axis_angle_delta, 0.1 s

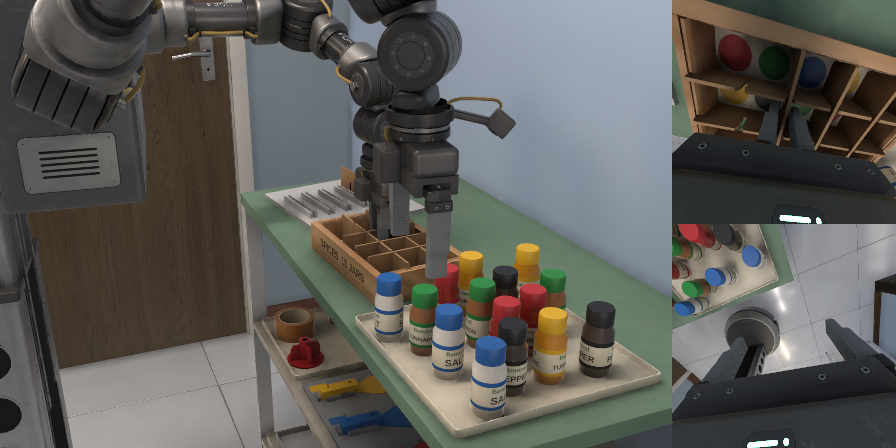R 420 -427 1052, 0 0 -100, 0 -100 0, 110. L 536 117 836, 0 0 -100, 19 -98 0, 16. Base. Camera 167 -1150 1375, 21 91 -36, 97 -23 -2

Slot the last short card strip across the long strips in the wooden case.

right position: 0.0 0.0 0.0
left position: -0.1 0.0 1.7; rotation: 0.83 -0.04 0.56 0.1
base: 0.0 0.0 0.0
